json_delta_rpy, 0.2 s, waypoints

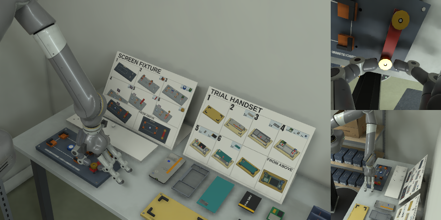R 424 -158 47, 0 0 -100, -4 -100 0, 29, tips 0 -27 157, 30 125 157, 0 25 160, -30 122 159. Base. Camera -378 -623 964, 79 21 -58, 31 -95 8

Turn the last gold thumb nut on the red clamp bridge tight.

{"arm": {"position": {"x": -0.8, "y": -0.4, "z": -0.1}, "rotation": {"roll": 0.0, "pitch": 0.0, "yaw": -0.5}, "grip": 0.14, "thumb": {"thumb_x": 0.0, "thumb_y": 5.0, "thumb_z": 0.0}, "index": {"index_x": 0.0, "index_y": -0.5, "index_z": -0.3}, "middle": {"middle_x": 0.0, "middle_y": -5.0, "middle_z": 0.0}, "ring": {"ring_x": 0.0, "ring_y": 3.0, "ring_z": -2.0}}}
